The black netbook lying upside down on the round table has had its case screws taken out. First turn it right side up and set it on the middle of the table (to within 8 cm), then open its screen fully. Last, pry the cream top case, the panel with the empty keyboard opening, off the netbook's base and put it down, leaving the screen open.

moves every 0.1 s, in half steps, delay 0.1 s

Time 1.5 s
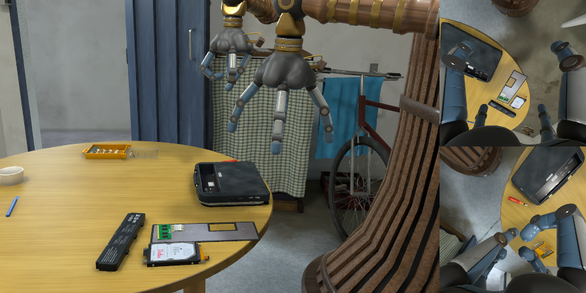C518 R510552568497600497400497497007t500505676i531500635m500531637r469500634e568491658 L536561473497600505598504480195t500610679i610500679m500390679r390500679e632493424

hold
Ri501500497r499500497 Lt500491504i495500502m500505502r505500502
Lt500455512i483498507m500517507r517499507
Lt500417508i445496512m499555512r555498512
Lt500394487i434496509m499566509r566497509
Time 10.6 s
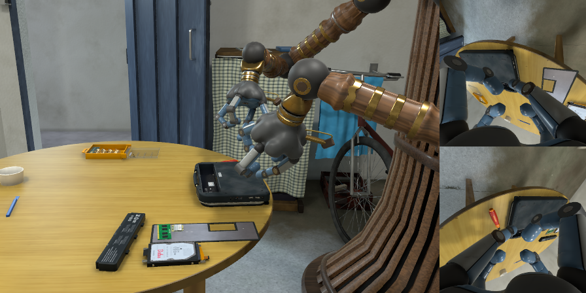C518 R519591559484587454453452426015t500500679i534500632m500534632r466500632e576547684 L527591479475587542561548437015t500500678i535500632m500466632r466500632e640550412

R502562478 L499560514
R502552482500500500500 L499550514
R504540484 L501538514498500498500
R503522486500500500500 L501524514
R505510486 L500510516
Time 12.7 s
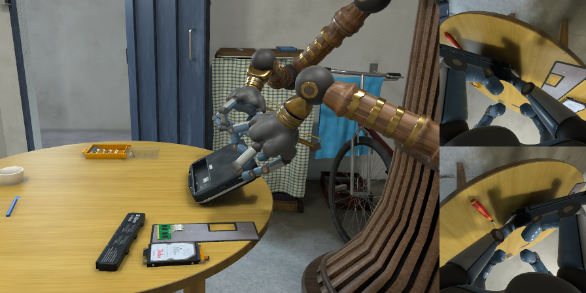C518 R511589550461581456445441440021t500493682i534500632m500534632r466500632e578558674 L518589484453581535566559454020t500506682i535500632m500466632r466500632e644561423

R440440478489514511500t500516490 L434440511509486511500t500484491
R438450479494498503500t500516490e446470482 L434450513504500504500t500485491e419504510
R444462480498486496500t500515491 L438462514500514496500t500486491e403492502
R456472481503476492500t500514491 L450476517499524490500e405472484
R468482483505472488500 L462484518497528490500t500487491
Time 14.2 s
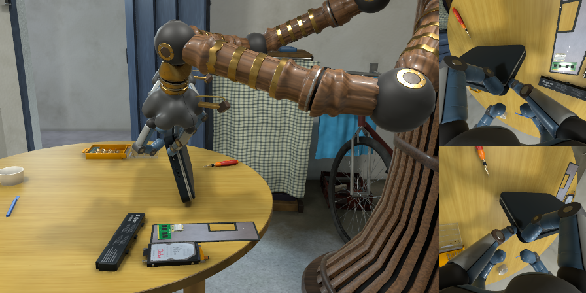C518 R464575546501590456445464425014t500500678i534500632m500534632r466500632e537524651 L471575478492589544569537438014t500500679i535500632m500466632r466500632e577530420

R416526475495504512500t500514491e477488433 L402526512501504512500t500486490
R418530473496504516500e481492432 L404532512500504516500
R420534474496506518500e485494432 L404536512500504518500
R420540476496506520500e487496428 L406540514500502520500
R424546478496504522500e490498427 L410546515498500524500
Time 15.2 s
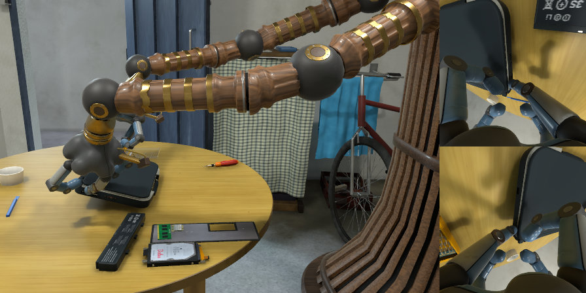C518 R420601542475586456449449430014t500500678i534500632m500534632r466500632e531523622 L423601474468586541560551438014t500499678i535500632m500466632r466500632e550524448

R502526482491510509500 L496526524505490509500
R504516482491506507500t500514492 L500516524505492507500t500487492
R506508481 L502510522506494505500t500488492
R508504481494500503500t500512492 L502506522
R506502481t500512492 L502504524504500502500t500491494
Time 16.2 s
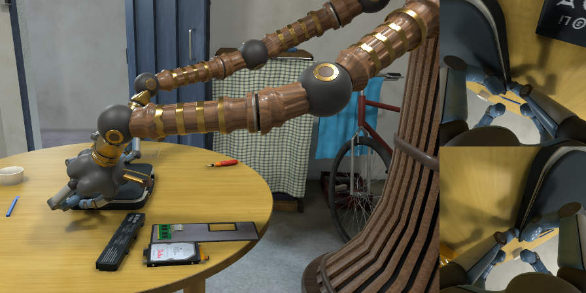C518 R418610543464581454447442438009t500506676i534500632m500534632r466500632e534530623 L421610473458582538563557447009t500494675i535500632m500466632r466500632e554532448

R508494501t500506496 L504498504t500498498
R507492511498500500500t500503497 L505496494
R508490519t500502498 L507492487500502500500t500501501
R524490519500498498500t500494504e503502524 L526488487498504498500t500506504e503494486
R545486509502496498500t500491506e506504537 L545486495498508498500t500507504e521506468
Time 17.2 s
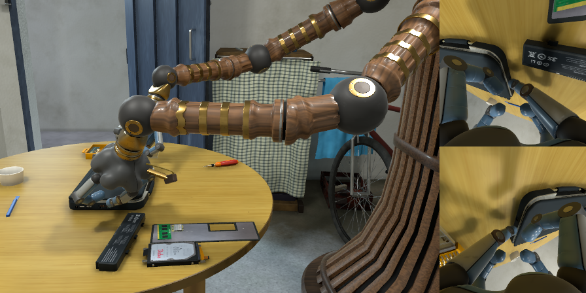C518 R437605546468584456448445434014t500501678i534500632m500534632r466500632e540536641 L439606471465584541558554438014t500500679i535500632m500466632r466500632e567537436

R543498488498504500500 L543500516502498500500
R528500487e504506502 L526500519
R514500485 L512498517
R503498486 L504498519
R504500484 L502500520
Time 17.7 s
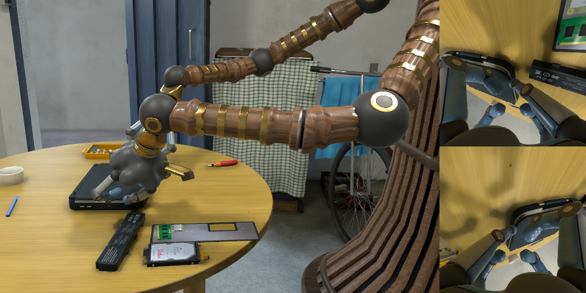C518 R445605543467584456446445435015t500499679i534500632m500534632r466500632e544539646 L447605475464584541558554439015t500501679i535500632m500466632r466500632e576542431

R506500484 L502500520
R506502484 Lt500497498
Rt500503498
Rt500504498 Lt500496497
R505502486498500500500t500505498 L502500518t500495497
R503488486 L502486518502500500500
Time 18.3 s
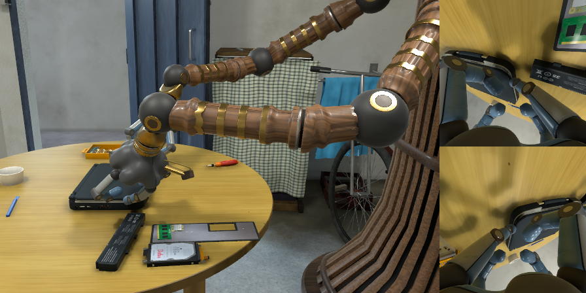C518 R444605542467584457446446435017t500497680i534500632m500534632r466500632e543539645 L447605475465584541558554439018t500503680i535500632m500466632r466500632e575542431

R501470486496502500500t500506497 L498468518502498500500t500495498
R495448485 L492448515t500494497
R489432489498498502500 L486432515t500491496
R477424490500492500500t500511494e466448482 L474426513502508498500t500488494e451448505
R465424488500486496500 L460424514500512496500t500487493e432430513
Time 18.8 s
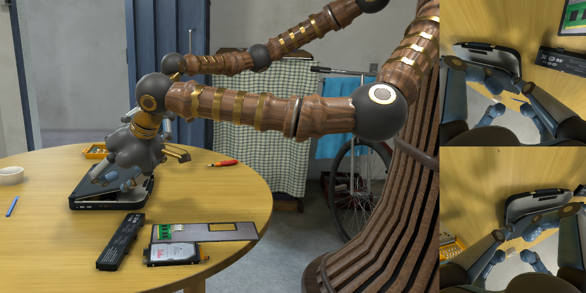C518 R442595542467584457445446436021t500494682i534500632m500534632r466500632e541535645 L445596475464584540559554440022t500508683i535500632m500466632r466500632e574539430

R453428489500486496500 L450428513498514496500t500485492
R449438487500488496500t500512493 L446436513498514496500t500485491
R453448487498492496500 L448448513500508496500t500484491
R461458488496494496500t500514492 L458460514502504496500t500484491
R473470487496496496500t500514491 L470470517502502496500t500484491
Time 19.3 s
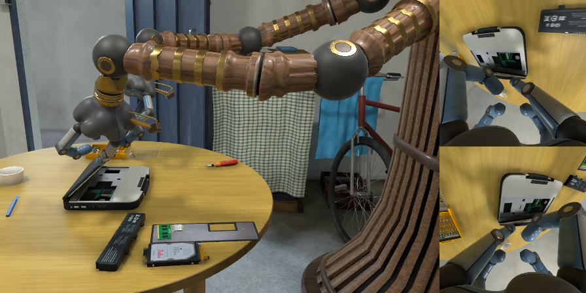C518 R428578542476587456450450429019t500495681i534500632m500534632r466500632e531519636 L431578475473587542555550433018t500504681i535500632m500466632r466500632e556521435

R485478486t500515491 L480476518502502498500t500484490
R495486487t500515491 L490486517
Rt500516490 Lt500484490
Rt500516490 Lt500485490
Rt500516490
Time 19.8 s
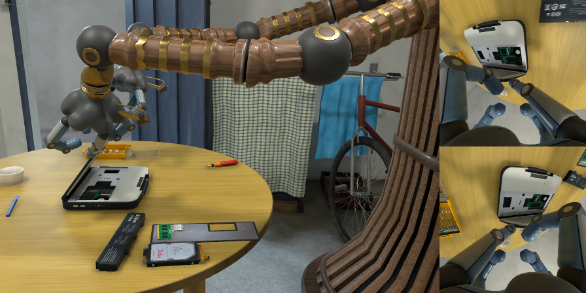C518 R424576542478587456449451429017t500497680i534500632m500534632r466500632e528514631 L427576474475587542556548432015t500501679i535500632m500466632r466500632e550515440

Rt500516490 L502494520
R507492491t500516490 L503494514
R506492503t500516490 L502494500
R507494515496502502500 L505494490504498502500t500486491
R511498525496506504500 L509496487506494505500t500489493
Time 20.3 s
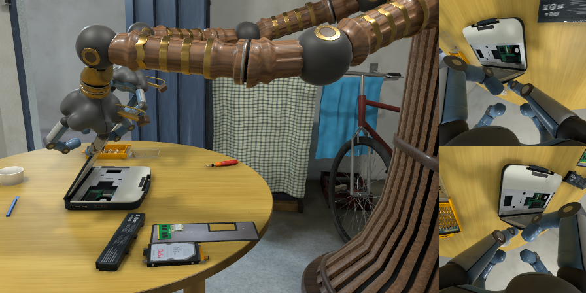C518 R425575543477587456450451429007t500507674i534500632m500534632r466500632e528515632 L427575473475587542556549433007t500493674i535500632m500466632r466500632e550515440

R519508532495512506500t500496503e516524544 L516500484505486509500t500504503
R525514531495518508500t500488508 L519502490507478513500t500512508e548544463
R531516529493520509500t500488507 L524504497509474515500t500512508e560554462
R537518530493522511500t500493504 L526506499508472517500t500507504e568564469
R544524525493522511500 L526506503508474519500e565564479
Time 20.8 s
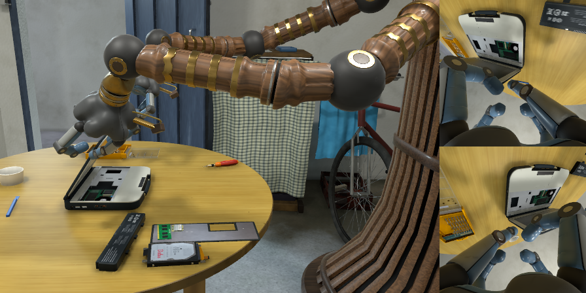C518 R429578550467583456444445438012t500503677i534500632m500534632r466500632e535523647 L430576470461582541561557444012t500497677i535500632m500466632r466500632e562525431

R558540504493518509500 L525508509509480515500
R570554481495512506500 L521508512507486509500
R572562461 L516508516504494504500
R560558446500502502500 L512506519
R536548427e497522451 L508502523
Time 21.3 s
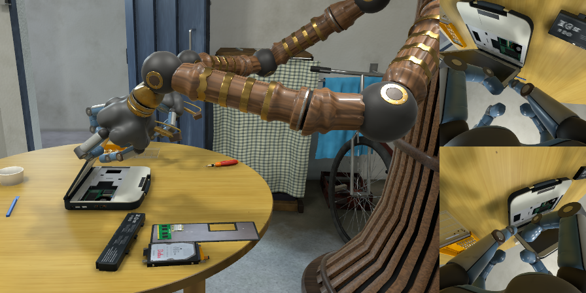C518 R447591547454578458440438449015t500500679i534500632m500534632r466500632e548541655 L436578473445574538562567459014t500500678i535500632m500466632r466500632e576538427

R515538413e477502431 L505500525
R498530407e470494418 L503500526
R491526415 L501498526
R489524434500500500500 L500494520
R490526457 L496492516
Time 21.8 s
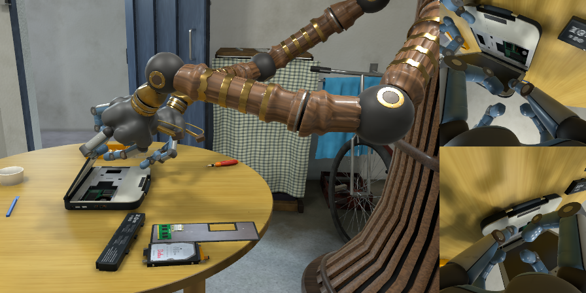C518 R448602523454579459440438449014t500500679i534500632m500534632r466500632e544543637 L436579479445574538562567458014t500500678i535500632m500466632r466500632e576540429

R491528475 L495492510
R491526489 L491490505
L480482502
Rt500493504 L466474502
R500506502t500491505 L450468501
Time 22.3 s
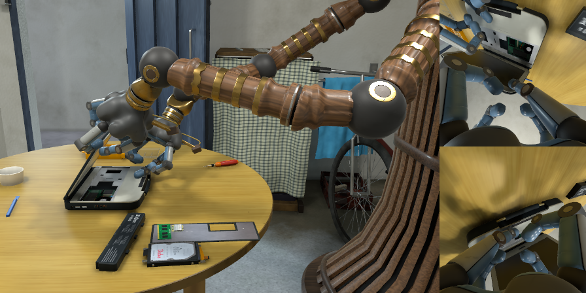C518 R446607518454579458440438449008t500506675i534500632m500534632r466500632e543543629 L433576480445574538562567459014t500500678i535500632m500466632r466500632e573538430

Rt500490506 L434464499e437446526
Rt500488507 L422466498e426438537
L414472497500496502500e422442552
R504506504t500489506 L410484499500494504500t500498499e425448569
L409496501501490508500e434456576
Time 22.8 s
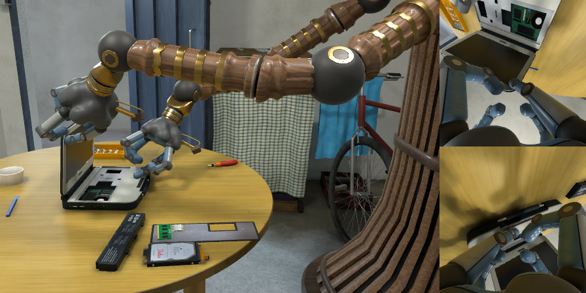C518 R445607517454578458441438449008t500507675i534500632m500534632r466500632e543544629 L411569479445574538562567460016t500501679i535500632m500466632r466500632e556524438

Rt500488506 L419510502505482515500t500497499e453478567
Rt500487507 L434518501506476519500
Rt500485508 L450520501506476521500t500498499
Rt500483509 L464520500504478521500
R504506504 L472518501504482517500
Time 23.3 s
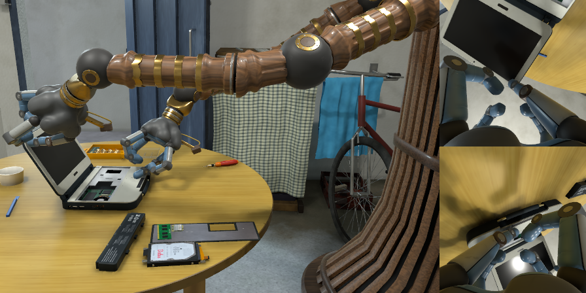C518 R445607517454578458441437449009t500506675i534500632m500534632r466500632e543543629 L391572479430564532558577473013t500499678i535500632m500466632r466500632e545519454

Rt500483508 L478518502505484515500
L483514504503488512500t500501500
Rt500482509 L488514503501492508500
Rt500480510 L490510503501494506500t500502501
Rt500479510 L494510501501494506500t500504502
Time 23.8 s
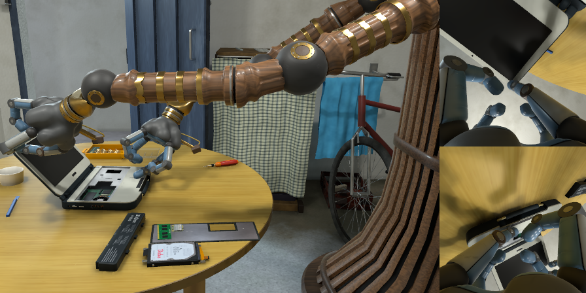C518 R445607517453578458441437449010t500504676i534500632m500534632r466500632e543543629 L384576479421556526553583482010t500496676i535500632m500466632r466500632e544523459

hold
Rt500478510 L500504502t500507504
Rt500478510 Lt500510506
Rt500477510 Lt500511506
Rt500477510 L506500503500500498500t500510506
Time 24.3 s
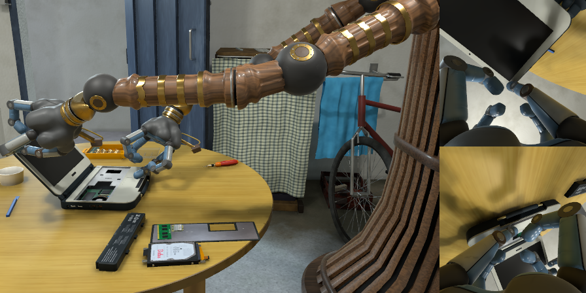C518 R445606517453578458441437449012t500503677i534500632m500534632r466500632e543543628 L383576479419553525551585484009t500494675i535500632m500466632r466500632e544524461

Rt500476510 L518490502499504494500
R503510506 L530482503495510489500t500509506
R505504507 L534476505493514487500t500506503
R505496507t500479510 L536474506493518485500t500498499
R505488507t500477510 L537474508494520481500t500496497
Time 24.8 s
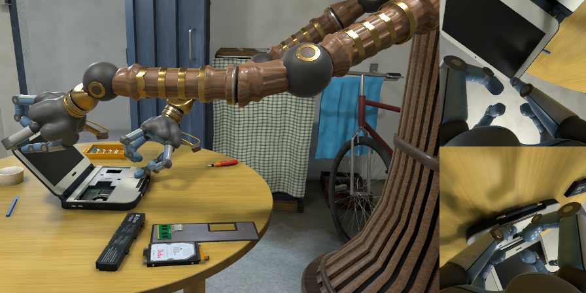C518 R445605517454578458441437449016t500499678i534500632m500534632r466500632e543543629 L388573479425560529555580477019t500505681i535500632m500466632r466500632e546524456

R511480511e491488509 L543474509494520481500t500496498
R520470522t500481507 L557474514494520483500e503480474
R529460535 L571476517493518485500e518494462
R535452546t500494502 L580480520495514489500e533512455
R539452550t500513496 L582484521499510494500
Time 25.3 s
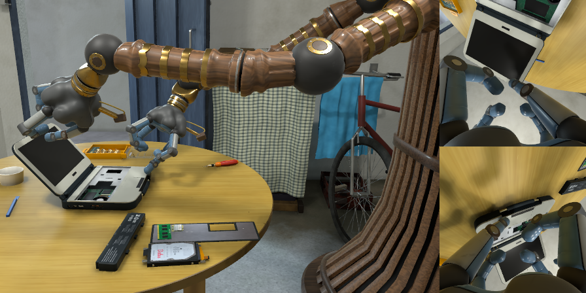C518 R450597522454578458440438449039t500476688i534500632m500534632r466500632e543542635 L403568483440571536561570463015t500500679i535500632m500466632r466500632e549520446

R534460544t500518493 L571488517499506494500
R525470533t500516494 L551492513499506494500
Rt500512495 L525498509
R501496506t500507497
R502498502
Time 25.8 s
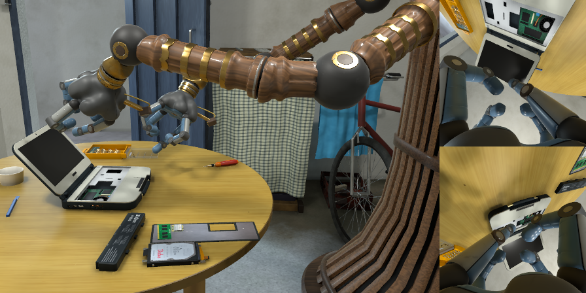C518 R456590530454578458440438449017t500498680i534500632m500534632r466500632e547544646 L416566486444574537562567459015t500500679i535500632m500466632r466500632e558526437

hold
L506496503
hold
R502496502
hold
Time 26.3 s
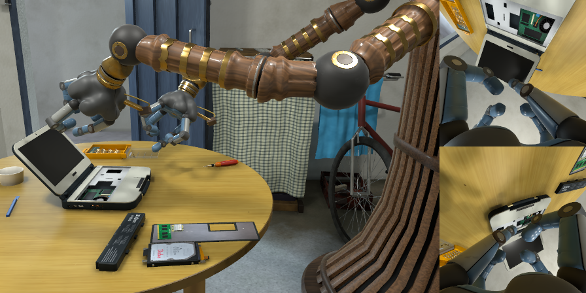C518 R456590530454579458440438449015t500500679i534500632m500534632r466500632e547543646 L416566486444574537562567459015t500500679i535500632m500466632r466500632e558526437

hold
hold
Lt500510504m500505502
hold
Lt500510504m500505502
Lt500510503m500505502
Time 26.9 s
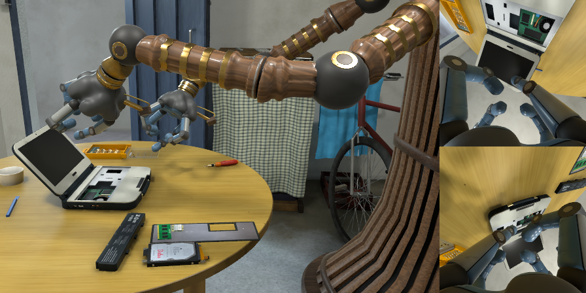C518 R456589530454579458440438449015t500500679i534500632m500534632r466500632e547543646 L416566486444574537562567459020t500509683i535500632m500470634r466500632e558526437

Lt500510503m500505502
Lt500510503m500505501
Lt500510502m500505501
Lt500511502m500505501
Lt500511502m500505501
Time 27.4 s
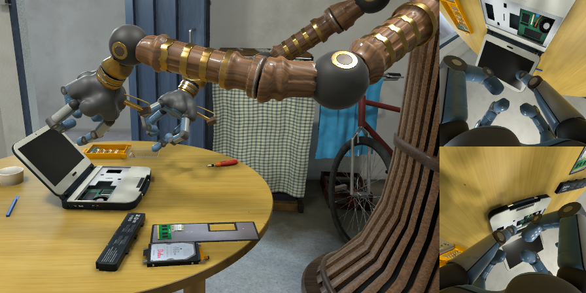C518 R456589530454579458440438449015t500500679i534500632m500534632r466500632e547543646 L416566486444574537562567459028t500525687i535500632m500477637r466500632e558526437

Lt500511501m500504502
Lt500511501m500502502
Lt500511501m500501503
Lt500511500m500500504
Lt500511500
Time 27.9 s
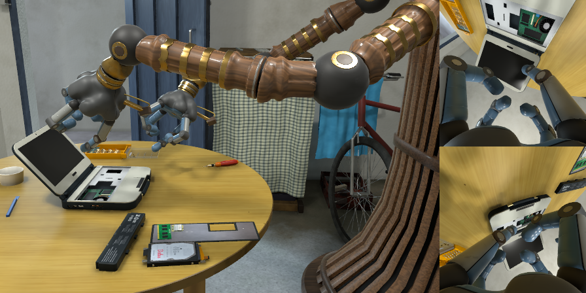C518 R456589530454579458440438449015t500500679i534500632m500534632r466500632e547543646 L416566486444574537562567459042t500543689i535500632m500481640r466500632e558526437

L502496502t500510500m500499504
Lt500510499m500499504
L502496502t500510499m500499504
Lt500510499m500499504
Lt500506499m500499504
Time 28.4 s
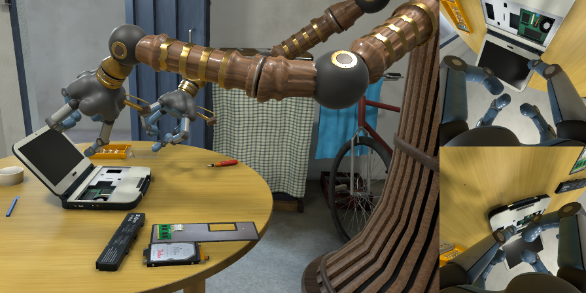C518 R456589530454579458440438449015t500500679i534500632m500534632r466500632e547543646 L416566486444574537562567459061t500560688i535500632m500480647r466500632e557526437

Lt500502499m500498504
R509492507 L503496506498502500500t500499499m500498504
R521480514 L505494513494506499500t500497499m500498504
R534468524500498500500 L506490519490512499500t500497499m500498504
R545458531 L507486527484516496500t500496499m500498504
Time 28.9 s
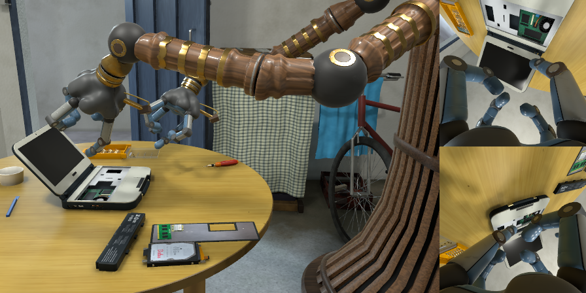C518 R459587532454579458440438449015t500500679i534500632m500534632r466500632e548544648 L416565487446575537561566455065t500562687i535500632m500477653r466500632e557525437

R556448538500498498500e512492543 L509484533480520496500t500496499m500498504
R568438545500496496500 L510482537476524496500t500496498m500498504
R575430550 L512482541475526493500t500497498m500498504
R579426552502496496500 L511480545475526493500t500496498m500498504e456446534
R581426553502494496500 L512478543473528493500t500495498m500498504
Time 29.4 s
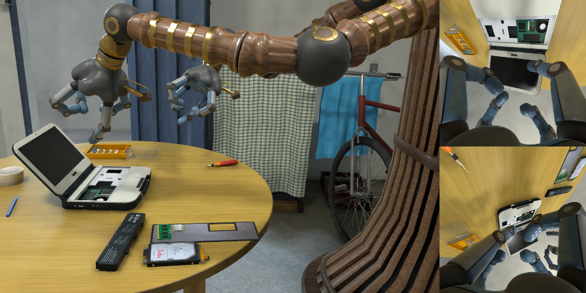C518 R477570544456579457441439448015t500500679i534500632m500534632r466500632e554543661 L419562496457585531551551431062t500556684i535500632m500474660r466500632e550516442

R581426553e515478552 L512478541473528493500t500495498m500497504
R581426553502496496500e513474550 L511480545473528493500t500495498m500497504
R581426553e513474546 L511480545473528493500t500495498m500497503
R581426553502496496500e514474544 L512480543475528493500t500495498m500497503
R581426551503494494500e510472541 L512480543475528493500t500496497m500497503
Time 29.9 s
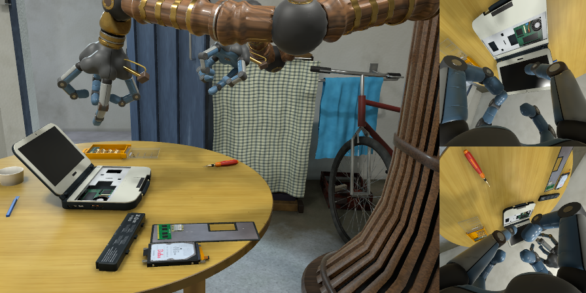C518 R497552557458580457442440445015t500500679i534500632m500534632r466500632e559539676 L422558507468593519533530411058t500548681i535500632m500470665r466500632e540502451

R577430548e508468539 L512482541474526495500t500496497m500497503
R570436545500496496500e508470535 L512484539476524496500t500496497m500497503
R561444536e505472529 L511486531478520496500m500497503
R549454531502498496500 L507488525482516496500m500497503
R538464522 L506490519488514497500m500497503
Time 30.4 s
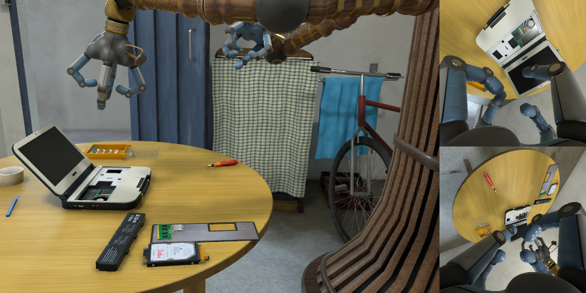C518 R518533571461581456443441443015t500500679i534500632m500534632r466500632e563531687 L425553518476597503509506401056t500541677i535500632m500465671r466500632e533493463

R527476515502498498500 L507494513492510497500m500497503
R517486506 L503494506494504499500m500497503
R508494501 Lm500497503
L504498498500500500500m500497503
R502498498 Lm500497503
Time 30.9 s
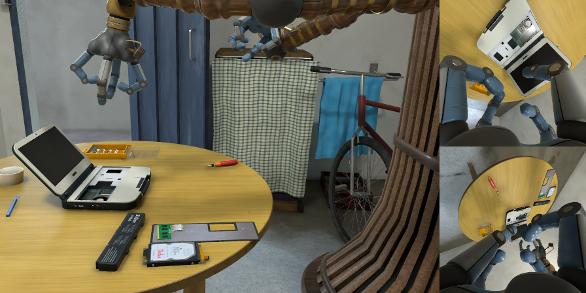C518 R523528574462582456443442442015t500500679i534500632m500534632r466500632e563528690 L425552521477597499503499400061t500541676i535500632m500460675r466500632e531490468

Lm500496503
L502498498
hold
R502498496
R501498494
hold
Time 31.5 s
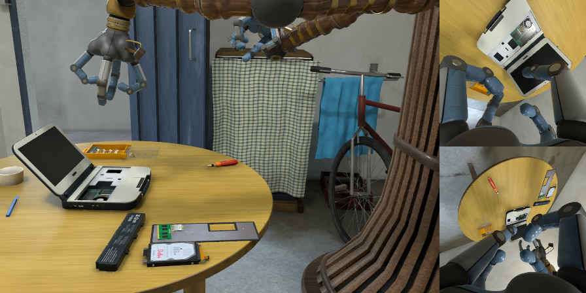C518 R523528574463582456443443442015t500500679i534500632m500534632r466500632e563528690 L425552521478597499503500400066t500541676i535500632m500456679r466500632e531490468

hold
hold
R504502500 L504500498
R504510498e504514500 L504508498e497510510
R502520498e502526500 L502520498e497522512
R502532498e500536500 L502532498e497534512
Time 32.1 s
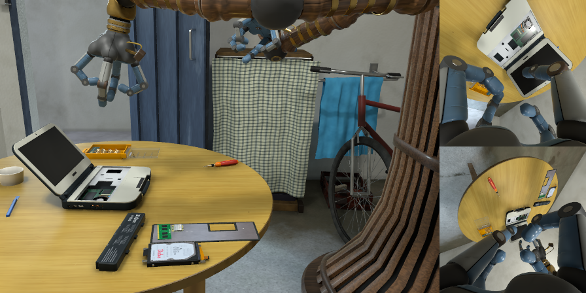C518 R523530573463582456443442442015t500500679i534500632m500534632r466500632e563529690 L425554520478597499503500400066t500541676i535500632m500456679r466500632e531491468

R502542498e504544500 L502542500e497542510
R502548498e508550499 L502546500e497544510
R502538498e504544500 L502538498e497538510
R502532498500500500500e500538500 L504534498e497536510
R502532498e498534500 L504532498e497536510
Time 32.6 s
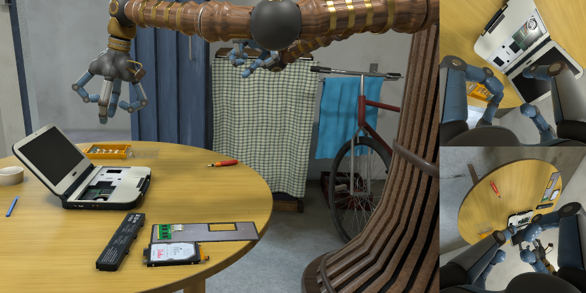C518 R523541573463582456443442442015t500500679i534500632m500534632r466500632e564540689 L425566521478597499503500400066t500541676i535500632m500456679r466500632e531501468

R502536498e500538500 L502534498e497538510
R502534498e500538500 L502534498e497538510
R502534500e500538500 L502534500e497536510
R502536500e500540500 L502536498e497538510
R502536498e498540500 L502534498e497540510
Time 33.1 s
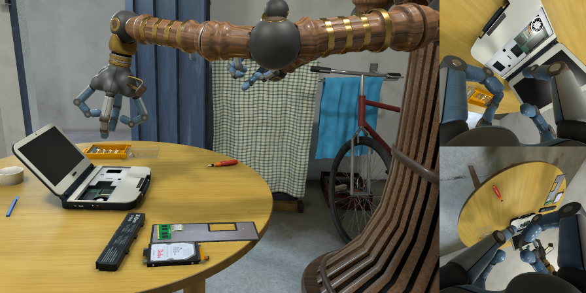C518 R523552573463582456443443442015t500500679i534500632m500534632r466500632e564550690 L425576521478597499503500400066t500541676i535500632m500456679r466500632e531511468

R502536498e498540500 L502536498e497542510
R502540498e500542500 L502538498e497542510
R502538498e500542500 L504538498e497542510
R502536498e500542498 L504538500e497540510
R502534498e500538500 L502534500e497538510
